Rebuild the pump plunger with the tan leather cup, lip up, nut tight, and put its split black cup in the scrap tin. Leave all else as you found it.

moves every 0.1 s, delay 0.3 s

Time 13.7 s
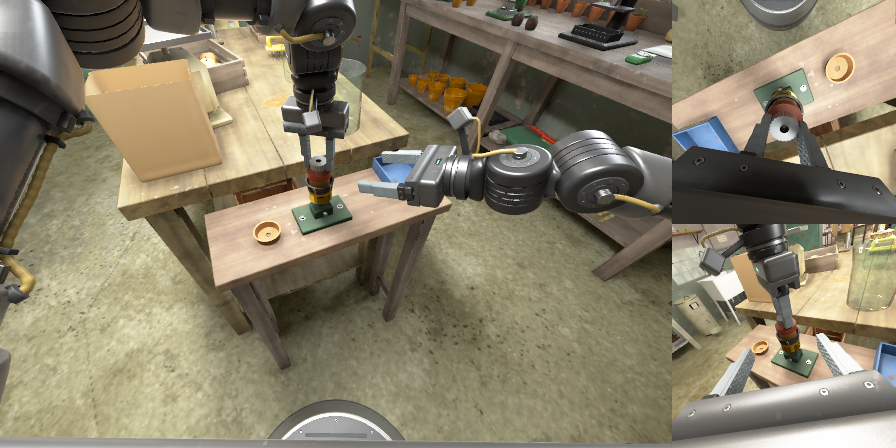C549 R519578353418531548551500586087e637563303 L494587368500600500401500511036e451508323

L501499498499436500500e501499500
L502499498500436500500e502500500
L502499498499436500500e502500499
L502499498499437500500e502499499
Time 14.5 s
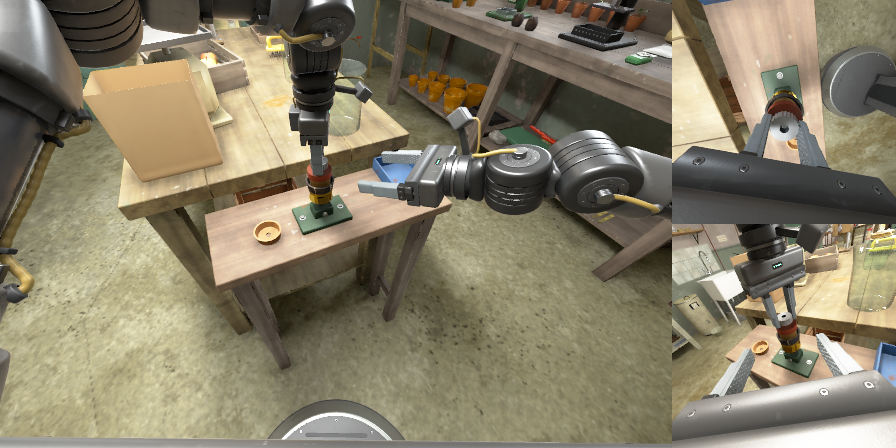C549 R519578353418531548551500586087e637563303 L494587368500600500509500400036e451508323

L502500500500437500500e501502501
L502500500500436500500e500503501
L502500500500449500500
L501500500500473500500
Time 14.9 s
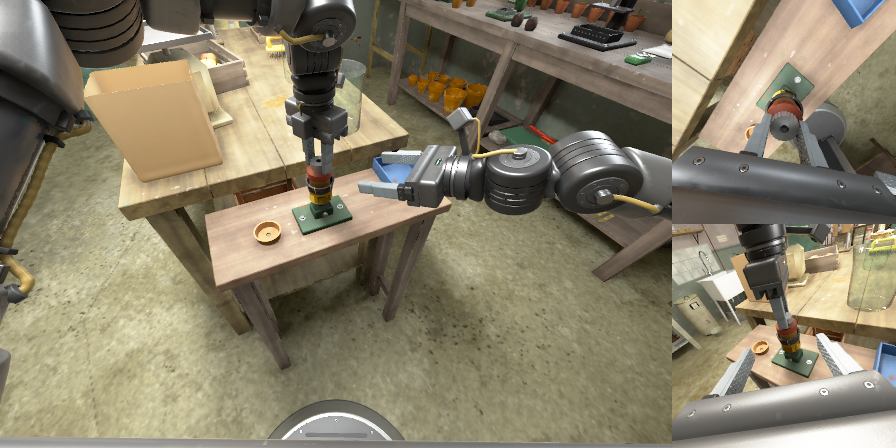C549 R519578353418531548551500586087e637563303 L494587368500600500583500444036e451508323

hold
hold
hold
L501500500500501500511
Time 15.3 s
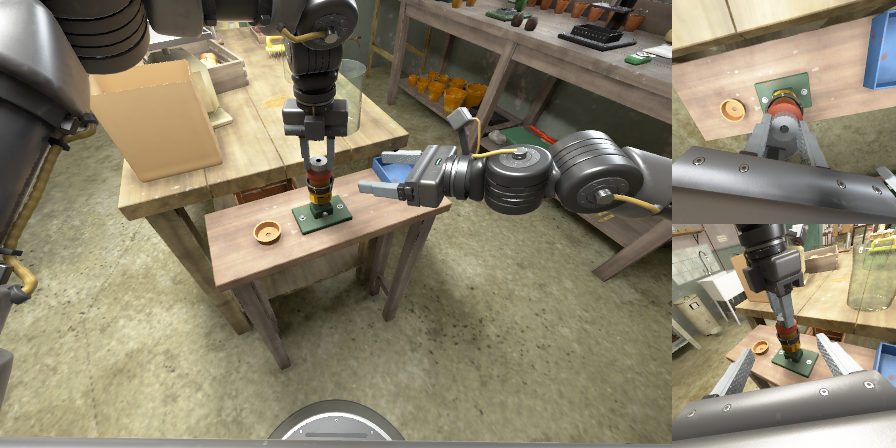C549 R519578353418531548551500586087e637563303 L494587368500600500600500498036e451509324

hold
hold
L500500500
L500500500500513500500
L500500500500537499500
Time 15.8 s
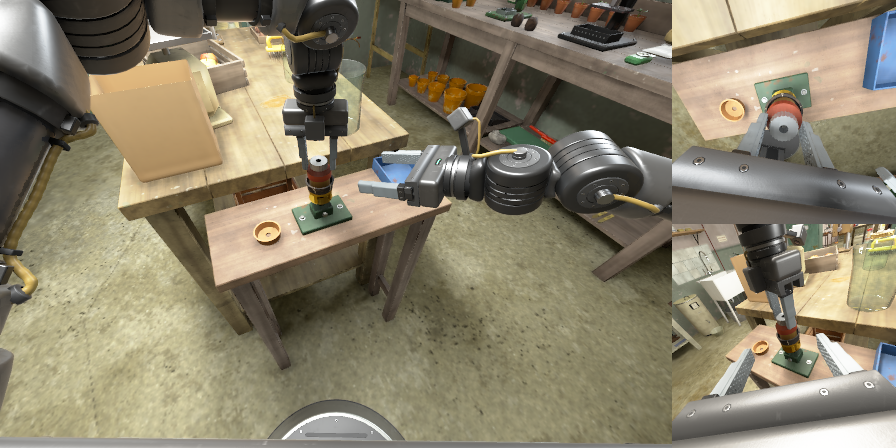C549 R519578353418531548551500586087e637563303 L494587368500600500600500498047e451509324

L500500500500556499500e503487493
L500499500500563500500
L500499499500564500500
L500499499500563500500
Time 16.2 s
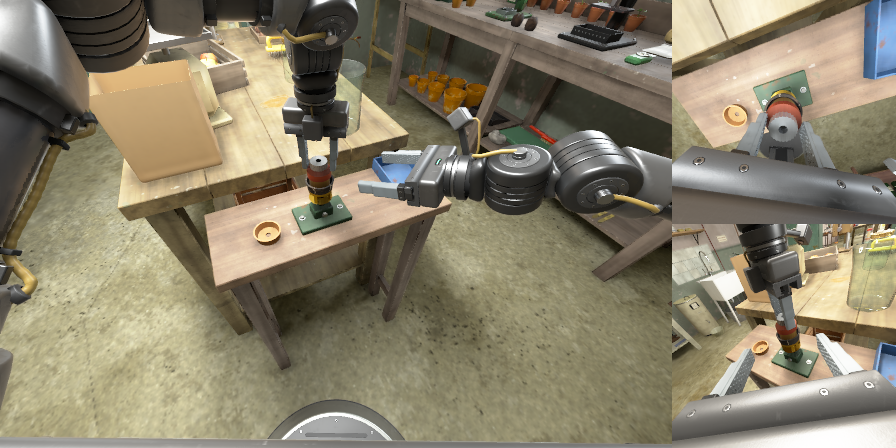C549 R519578353418531548551500586087e637563303 L495587368500600500597500476047e451508323

L499500500500564500500
L499500500500563500500e501495496
L500500500500563499500e499499500
L500500500500564499500e498501501
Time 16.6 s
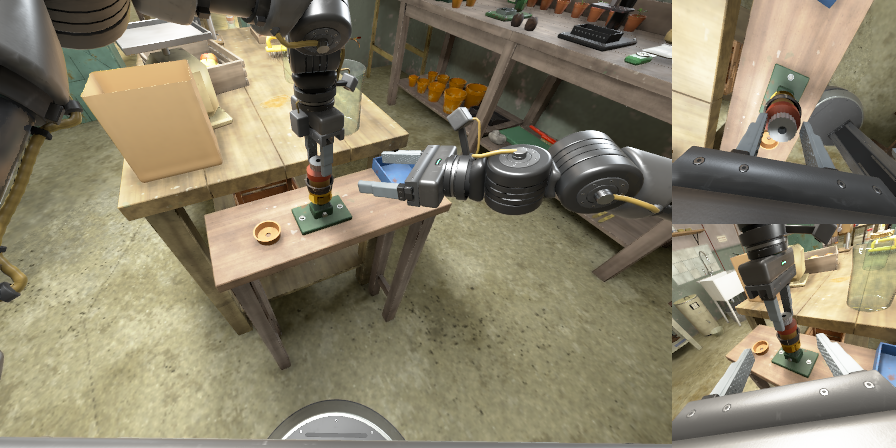C549 R519578353418531548551500586087e637563303 L495587368500600499544499410047e453503320

L500500500500564499500e499500500
L500500500501564500500e500500500
L500499500501564500500e500499499
L500500500500565500500e501499499
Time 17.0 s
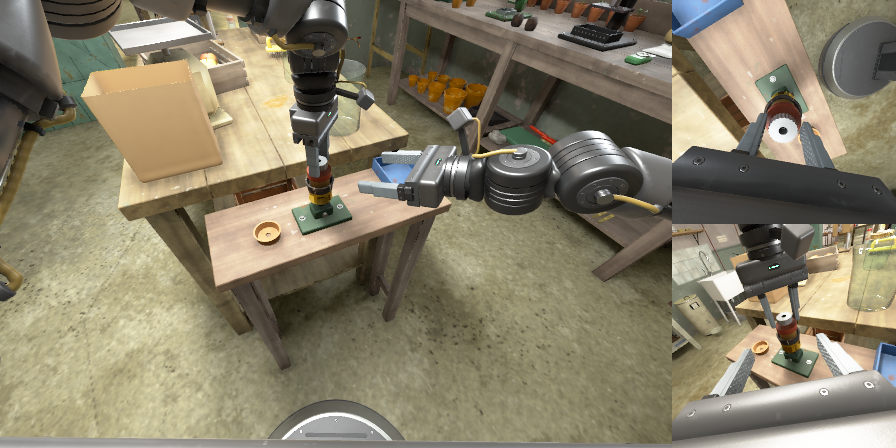C549 R519578353418531548551500586087e637563303 L494587368500600499459499409047e453502319

L500500500500564500500e500500500
L500500500500564500500e499501501
L500500500500564500500e499502501
L500500500500564499500e499500500
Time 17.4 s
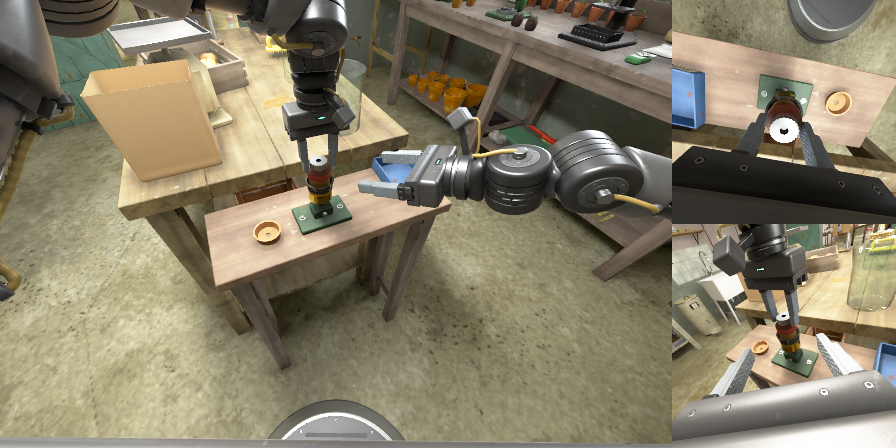C549 R519578353418531548551500586087e637563303 L494587368500600500403500475047e453501319

L500500500500564499500e499500500
L500499500500564500500e500499499
L500499500500564500500e500500500
L500500499500564500500e500499499
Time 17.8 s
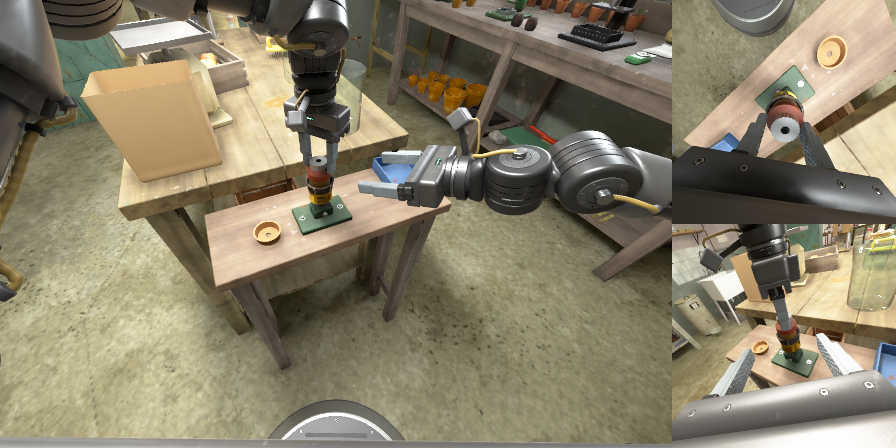C549 R519578353418531548551500586087e637563303 L495587368500600499419500559047e453502319

L500500500500564500500e499499499
L500500500500564500500e500499499
L500500500500564499500
L500500500500564500500
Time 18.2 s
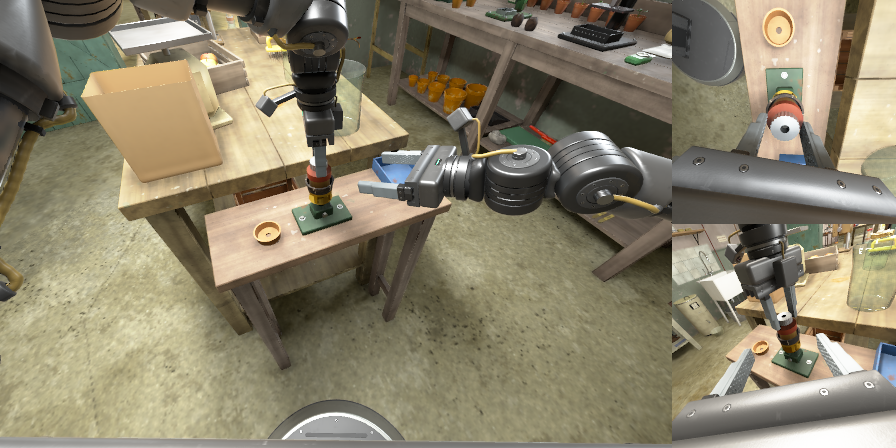C549 R519578353418531548551500586087e637563303 L495587368500600499495501600047e453502319

L499499500500550500460
L500499500500527500460
L500500499500508500460
L500500500500500500460
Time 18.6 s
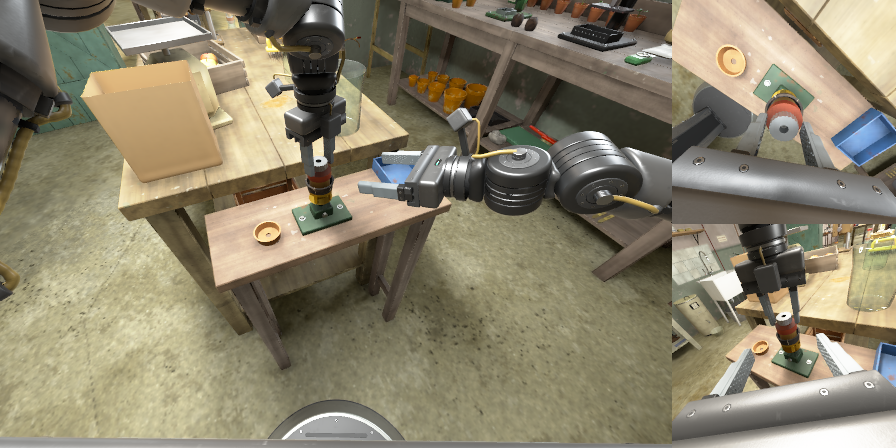C549 R519578353418531548551500586087e637563303 L495588368500600499574500567047e454500317

L500500500500500500490
L500500500500500500490
L500500500500486500490
L500500500500463500500
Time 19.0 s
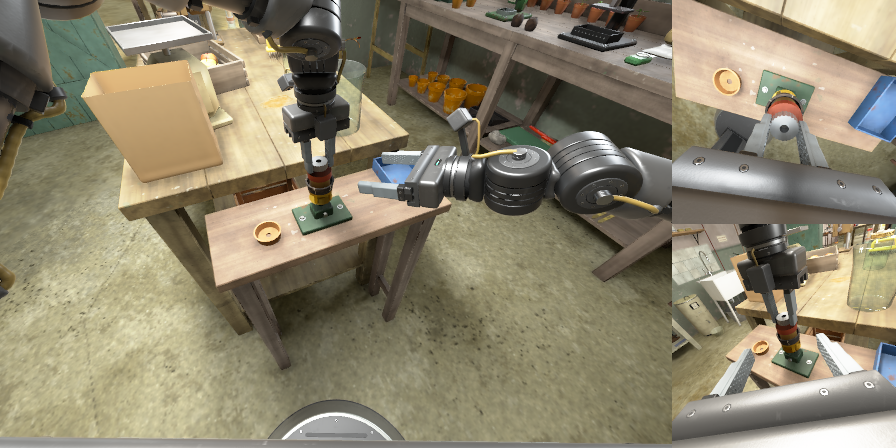C549 R519578353418531548551500586087e637563303 L495587368500600499588501548036e456499316

L500500500500444500500
L500500500500437500500
L500500500500436500500
L500500500500437500500
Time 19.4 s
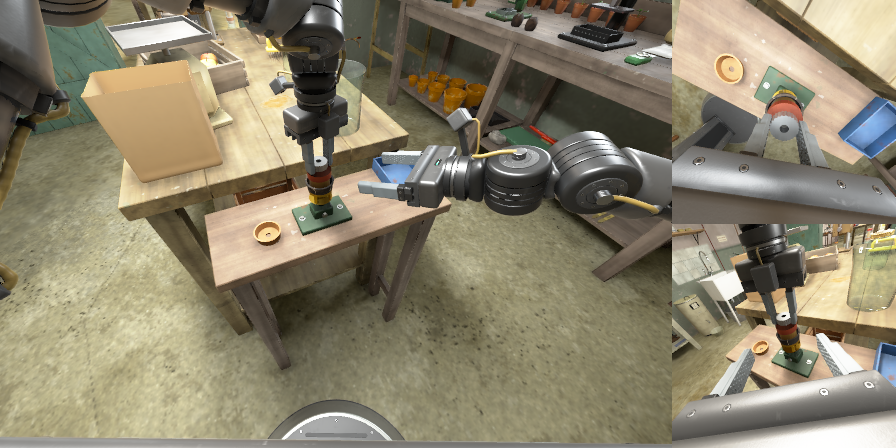C549 R519578353418531548551500586087e637563303 L494587368500600499569501572035e455500317

L500500499500436500500
L500500499500436500500
L500500499500436500500e498508504
L500500498500436500500e500502501
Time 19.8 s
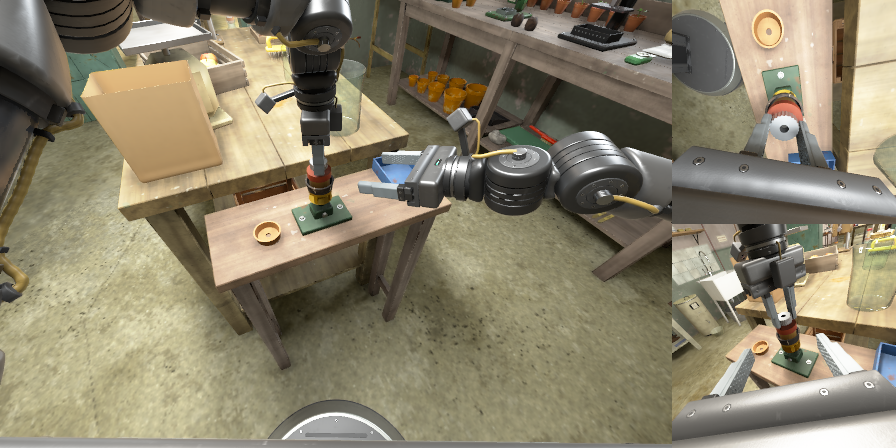C549 R519578353418531548551500586087e637563303 L495587368500600500488500599035e452504321

L500500498500436501500e501499499
L500500498499436500500e501499500
L500500498499436500500e501501500
L501500497499436501500e502501500
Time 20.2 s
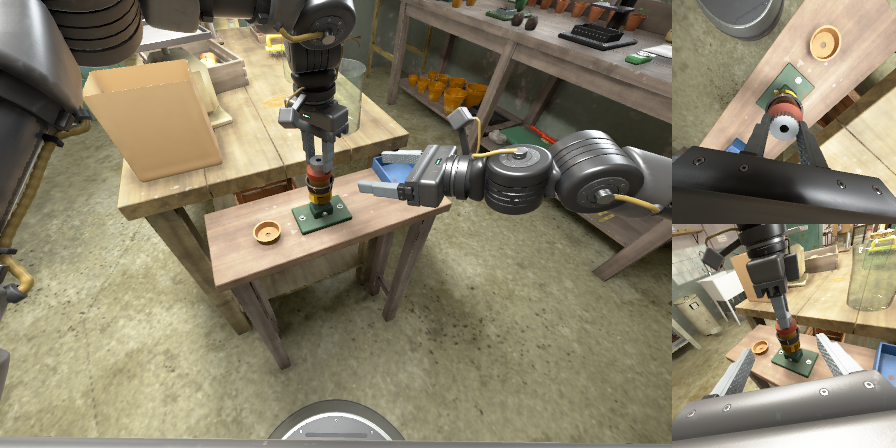C549 R519578353418531548551500586087e637563303 L494587368500600500415500553035e451507322

L501500497499436500500e501500500
L501500497499436500500e502498499
L502500497499436500500e502500500
L502500498499436500500e501501500
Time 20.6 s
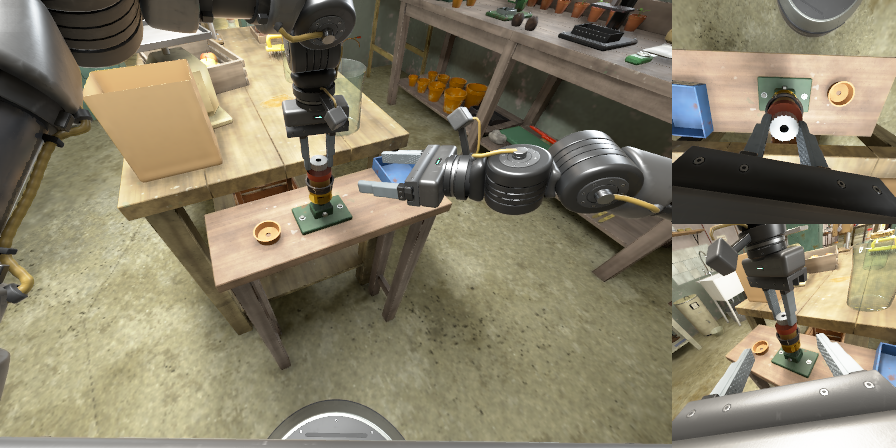C549 R519578353418531548551500586087e637563303 L494587368500600500405500468035e451508323

L502500498499437500500e502501500
L502500498499437500500e501501500
L502500498499436500500e501500500
L502500499499436500500e501500499
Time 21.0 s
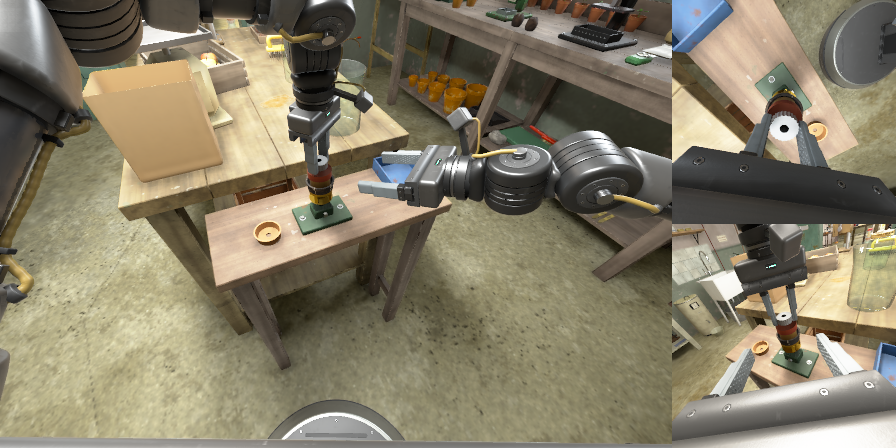C549 R519578353418531548551500586087e637563303 L494587368500600500465500406035e451507323

L502500499499437500500e502499499
L502500499499436499500e501501501
L502500500500436499500e500501501
L502500500500436500500
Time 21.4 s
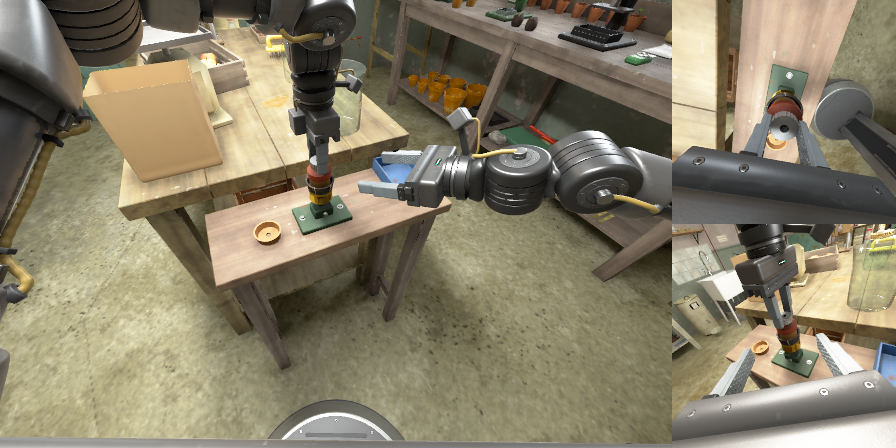C549 R519578353418531548551500586087e637563303 L494587368500600500550500414035e451507323

L502500500500449499500
L501500500500473499500
hold
hold
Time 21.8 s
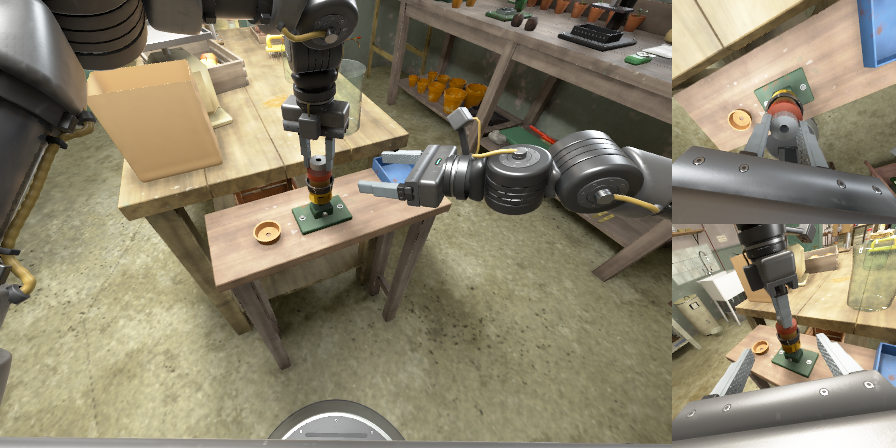C549 R519578353418531548551500586087e637563303 L494587368499600500599501483035e451508323

hold
L501500500500500500511
hold
hold
hold
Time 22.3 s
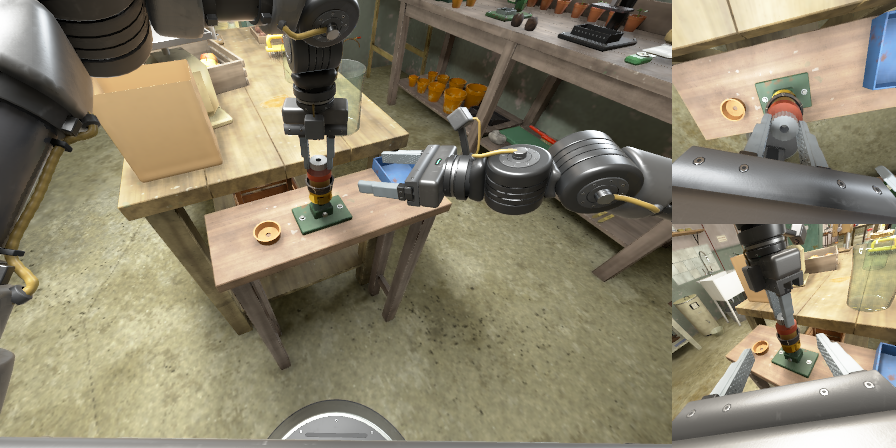C549 R519578353418531548551500586087e637563303 L494587368500600500600500498035e451510324

L500500500500514499500
L500500500500537499500e501490495
L499500500500555500500
L500500500500563500500
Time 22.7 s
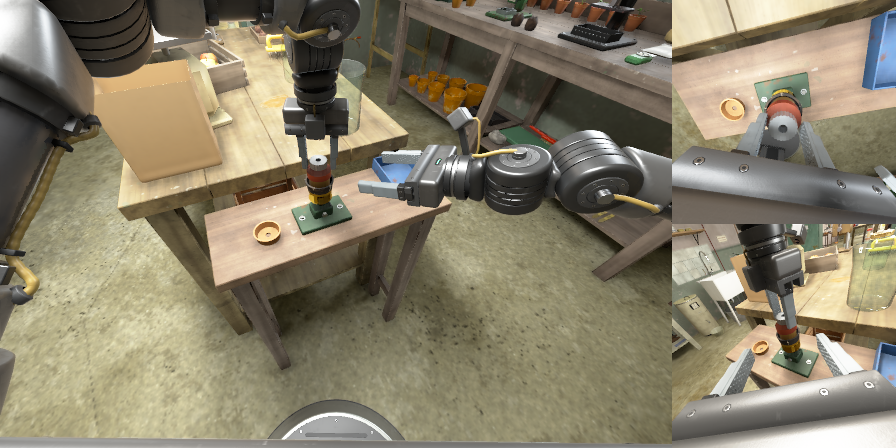C549 R519578353418531548551500586087e637563303 L495587368500600500600500496046e451510324

L500500500500564500500
L500499500500564500500e505485490
L499499500500563500500
L500499499500564499500e501494496
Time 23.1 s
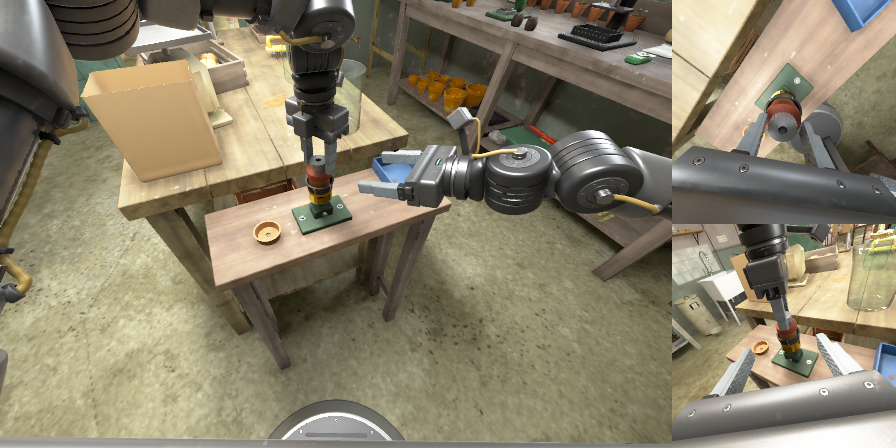C549 R519578353418531548551500586087e637563303 L495587368500600499571500429046e452506322

L500500500500564499500e498500500
L500501500500563499500e498501501
L500500501501563500500e500499499
L500499500501564500500e500499499
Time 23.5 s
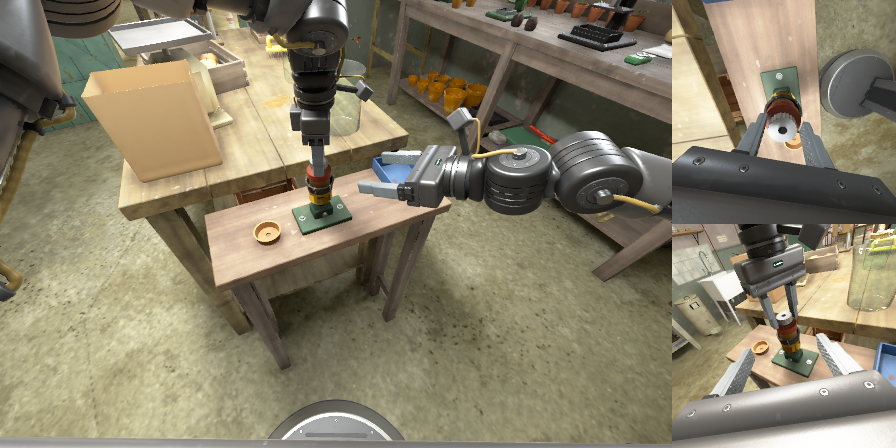C549 R519578353418531548551500586087e637563304 L495587368500600499490499401046e453502319

L500499499501565500500e500500500
L500500499500565500500e500500500
L500501500500564500500e500500500
L500500500500564500500e500500500
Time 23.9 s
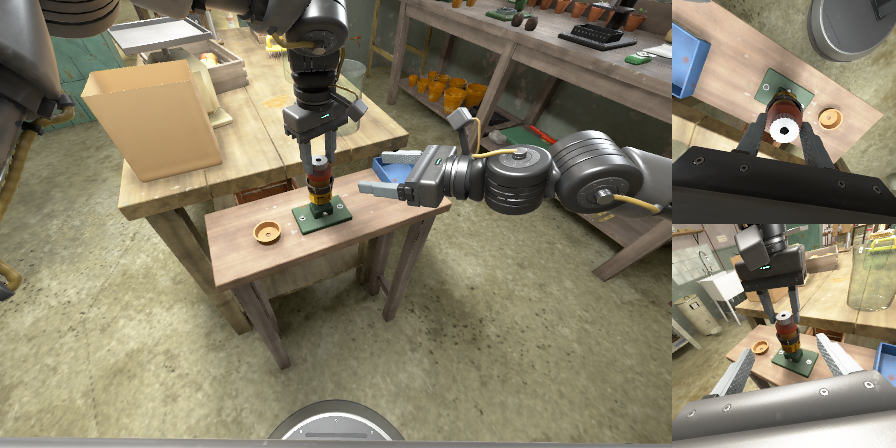C549 R519578353418531548551500586087e637563303 L495587368500600500417500444046e453502319

L500500500500564500500e500500500
L500500500500563500500e500500500
L500500500500564500500e500499499
L500500500500564500500e500499499
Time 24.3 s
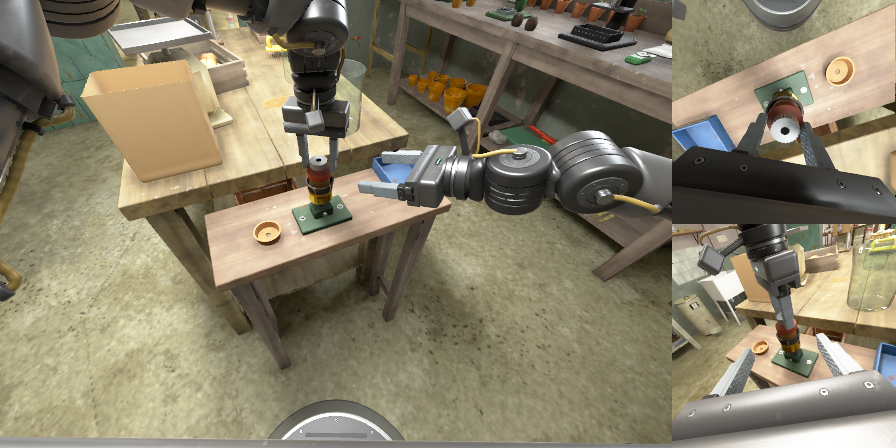C549 R519578353418531548551500586087e637563303 L495587368500600500405500530046e453502319

L500499500500564499500e500499499
L500499500500564499500e499500500
L499500500500564500500e499500500
L499500500500564500500e500500500
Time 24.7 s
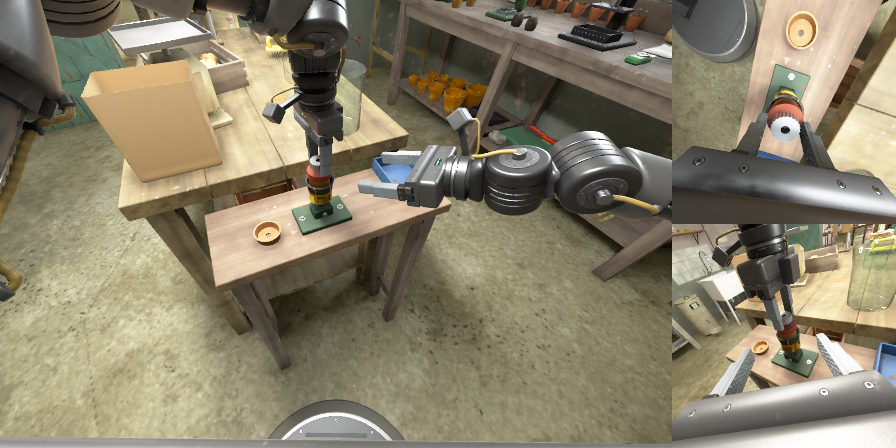C549 R519578353418531548551500586087e637563303 L495587368500600500463500593046e454501319

L500500500500564500500
L500500500500564500500
L500500499500552500460e504493494
L500499499500527500460
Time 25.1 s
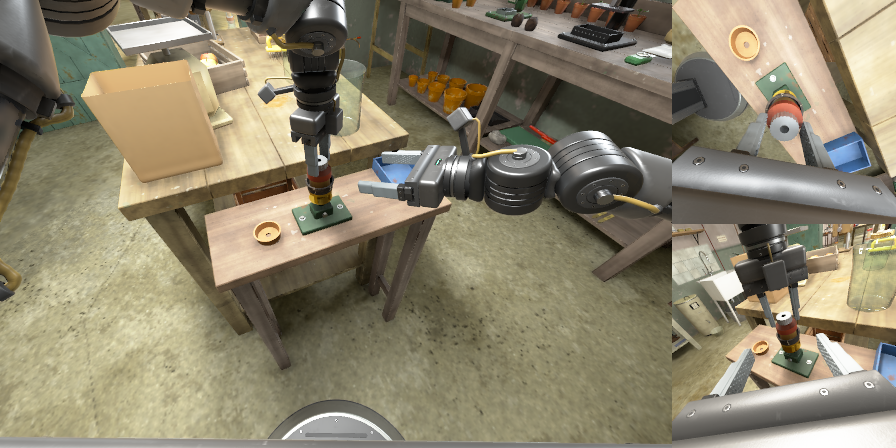C549 R519578353418531548551500586087e637563303 L495587368500600500548500588046e453501319

L500500500500508500460
L500500501500501500464
hold
hold
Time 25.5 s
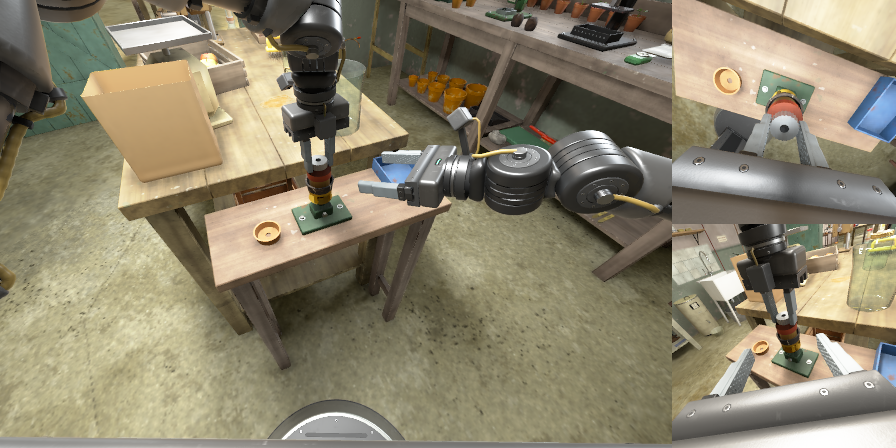C549 R519578353418531548551500586087e637563303 L494587368500600499588500548036e455499317

L500500501500486500500
L500500501500462500500
L500500501500443500500
L500500501500436500500
L500500500500436500500
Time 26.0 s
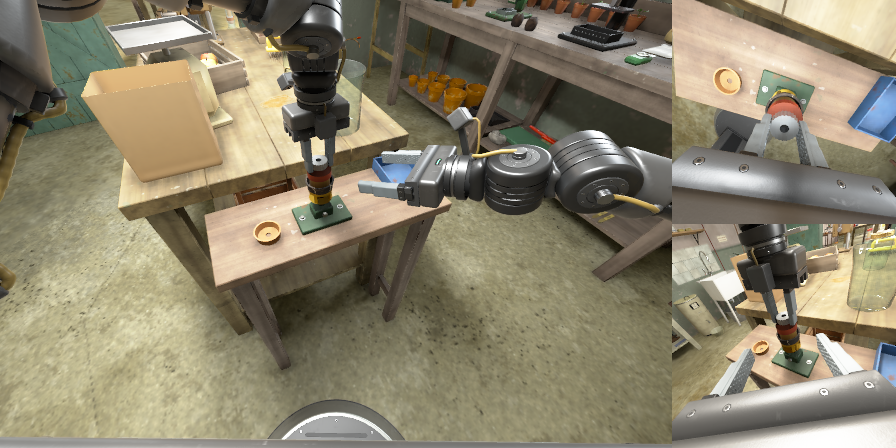C549 R519578353418531548551500586087e637563303 L494587368500600499586501552035e455499317

L499500500500435500500
L499500499500435500500
L499500499500436500500e497510507
L499500499500436500500e499504503
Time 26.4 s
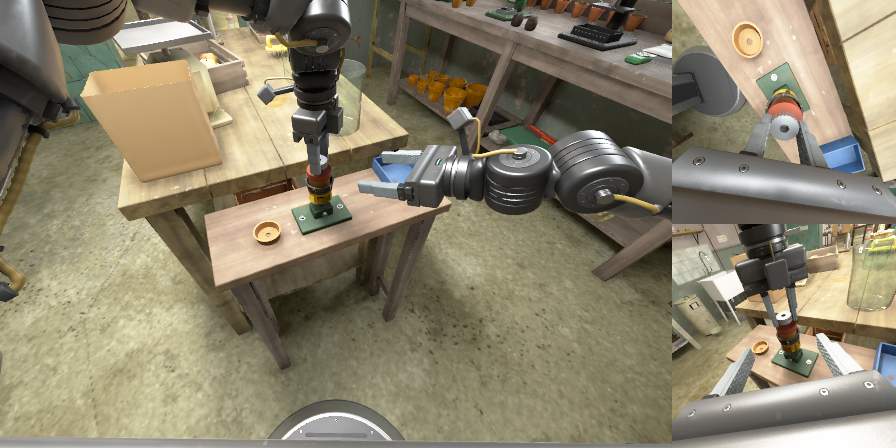C549 R519578353418531548551500586087e637563303 L495587368500600500521500598035e452503320

L499500498500437500500e501499500
L500500498499436500500
L500500497499436500500e501501501
L500500497499436500500e501498499
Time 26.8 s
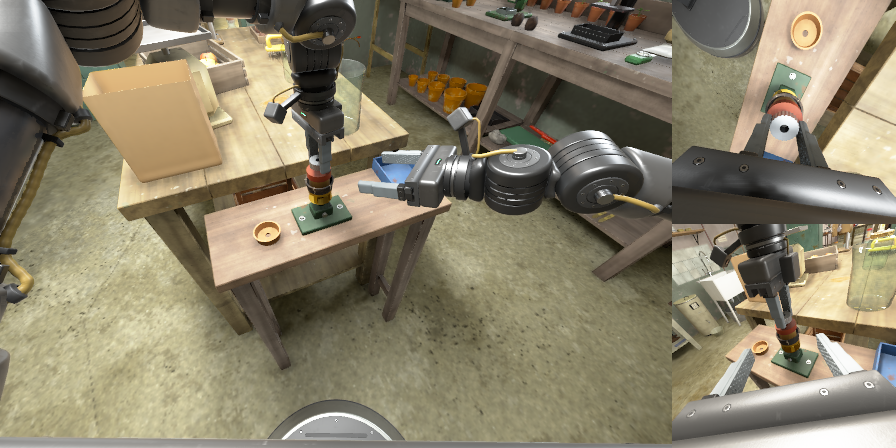C549 R519578353418531548551500586087e637563303 L495587368500600500437500578035e451507322

L501500497499436500500e502497498
L501500497499437500500e501500500
L501500497499437500500e501501501
L502500497499437500500e501501501
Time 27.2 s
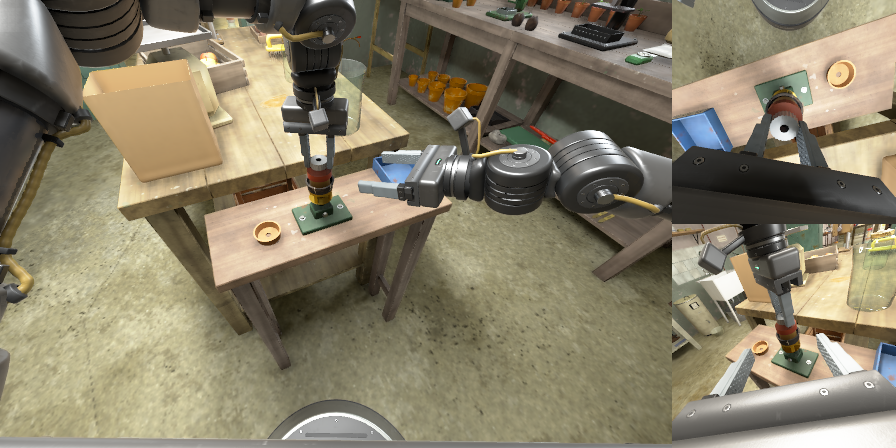C549 R519578353418531548551500586087e637563303 L494587368500600500400500500035e451507322

L502500497499437500500e501500500
L502500498499436500500e502500499
L503500498499436500500e503500499
L503500498499436500500e501500499
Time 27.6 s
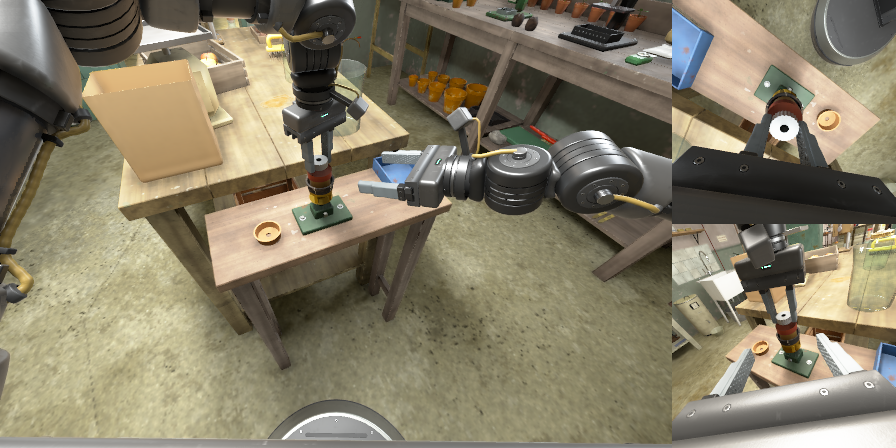C549 R519578353418531548551500586087e637563303 L494587368500600500437500423035e451507323

L503499499499437499500e501500500
L503499499499436499500e501500500
L503498500500437499500e501499500
L503498500500436500500e500502501
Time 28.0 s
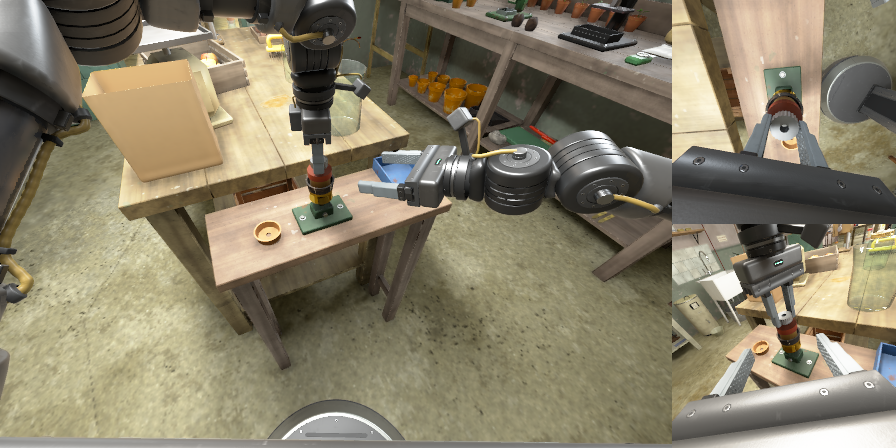C549 R519578353418531548551500586087e637563303 L494587368500600500520500402035e451507323

L502497500500436500500e501502501
L502497501500450499500
L502497501500474499500
hold
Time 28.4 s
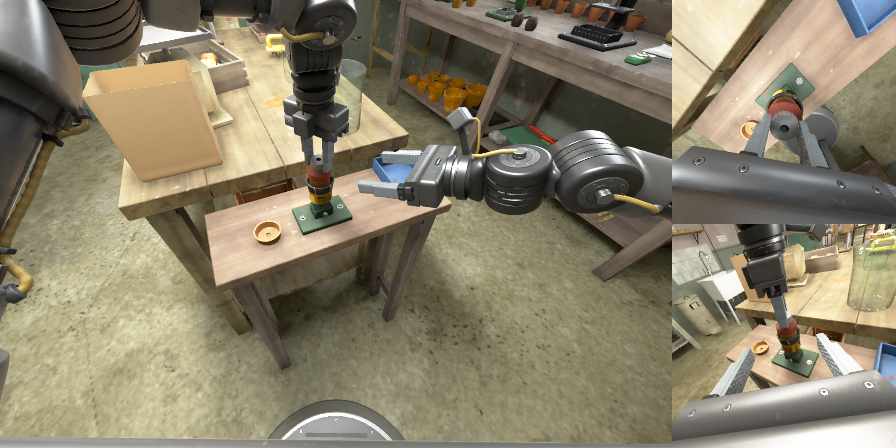C549 R519578353418531548551500586087e637563303 L494587368499600500589500453035e451507323

L501497501
hold
L501497501501500500511
hold
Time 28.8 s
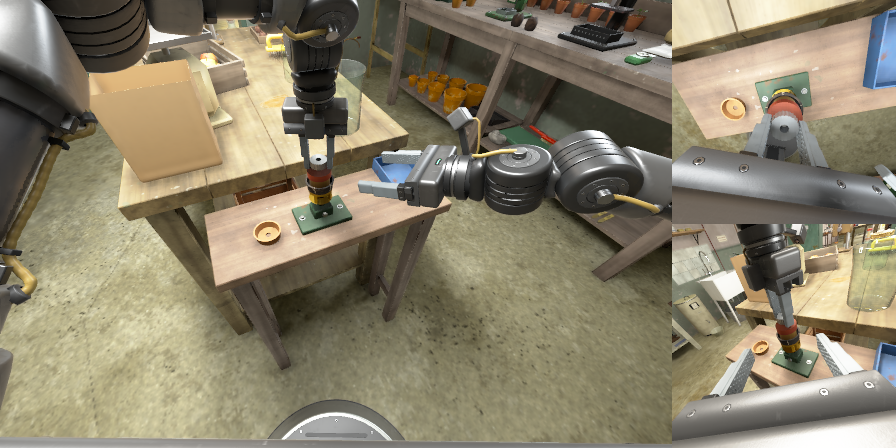C549 R519578353418531548551500586087e637563303 L494586368500600499600500498035e451509323

hold
L501499500500501499500
L500500500500505499500
L500500500500525500500e502492495
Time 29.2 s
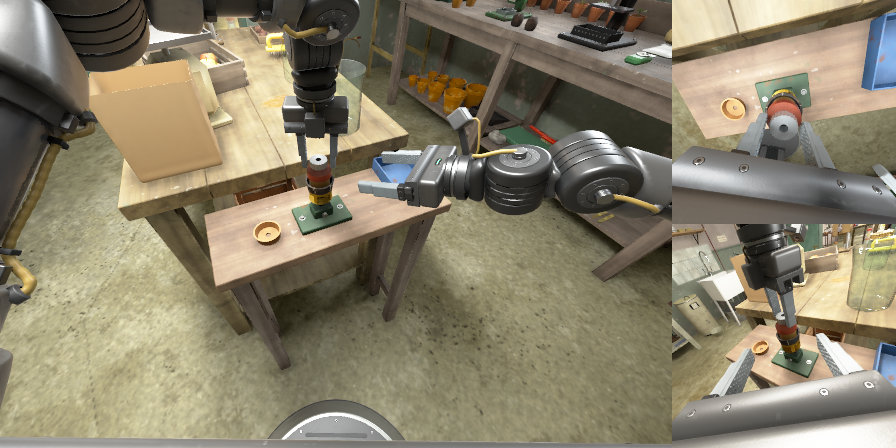C549 R519578353418531548551500586087e637563303 L494586368500600500600500498046e451509323

L500500500500548500500
L500500499500561500500
L500500499500563500500
L499500500500564500500e505486490
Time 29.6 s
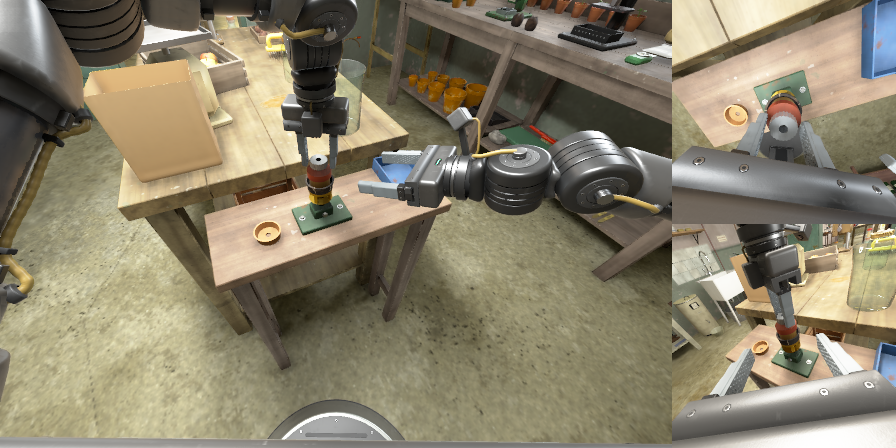C549 R519578353418531548551500586087e637563303 L495586368500600500597500476046e451507322

L500500500500564500500
L500500499500564500500e502495496
L500500499500564499500e499500501
L499500501500564499500e498501501
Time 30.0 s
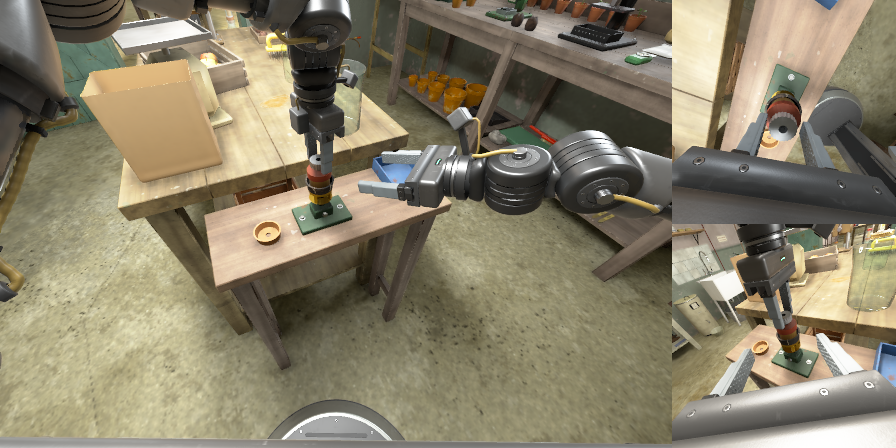C549 R519578353418531548551500586087e637563303 L494586368500600499544500410046e453502319

L499500501500564500500e500500500
L500500500500564500500e500501501
L501500499500565500500e500501501
L501500499500564500500e499500499
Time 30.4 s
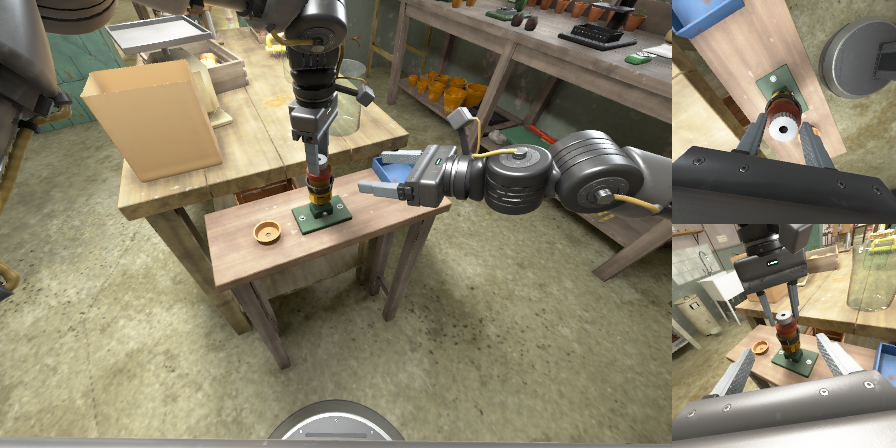C549 R519578353418531548551500586087e637563303 L494586368500600499458500409046e453501318

L500500500500564500500e500500499
L500500500500563499500e499500500
L500500500500563499500e499500500
L499500500500564500500e499500500
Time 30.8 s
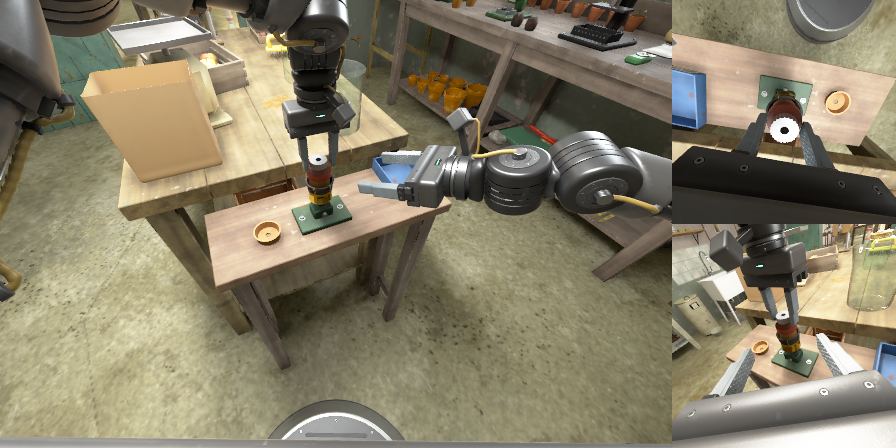C549 R519578353418531548551500586087e637563303 L495586368500600499403500476046e453501318

L500500500501564500500e500500500
L500500500500564500500e500500500
L500500500500563500500e500499499
L500500500500563499500e500499499
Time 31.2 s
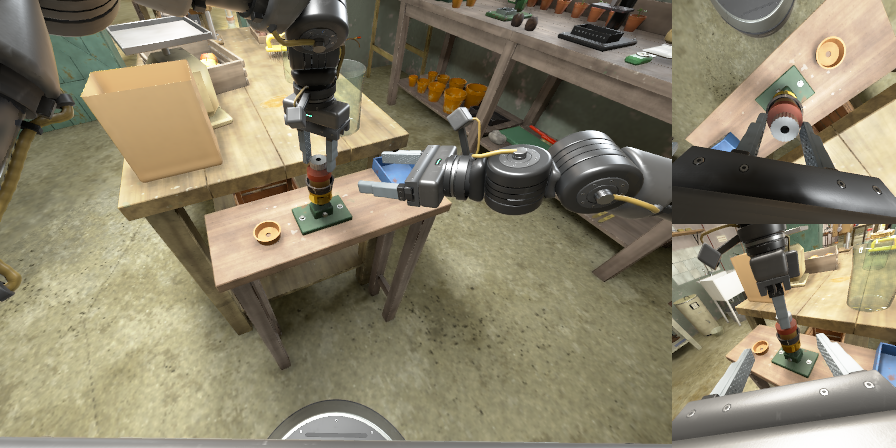C549 R519578353418531548551500586087e637563303 L494586368500600499420500559046e454501318

L500501500500564499500e499499499
L499500500500565500500e500500500
L499500500500565500500e500500500
L500500499500563500500
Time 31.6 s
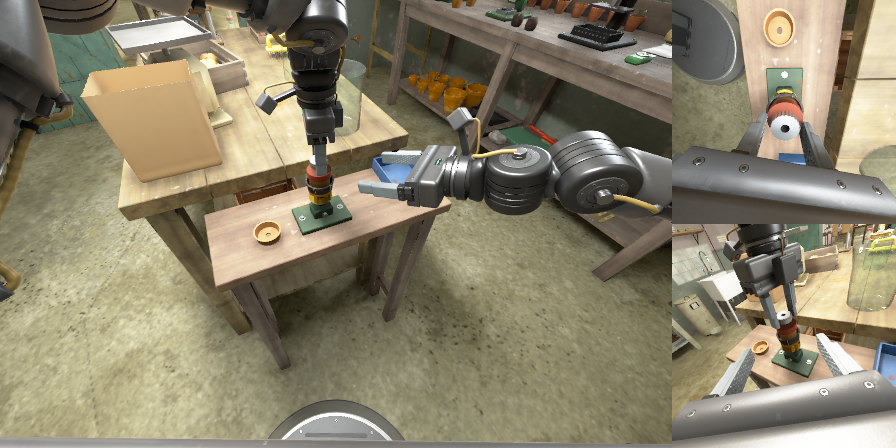C549 R519578353418531548551500586087e637563303 L495586368500600500494500600046e454501318

L500500500500559500460
L500499500500540500460
L500500499500517500460
L501500500500503499490
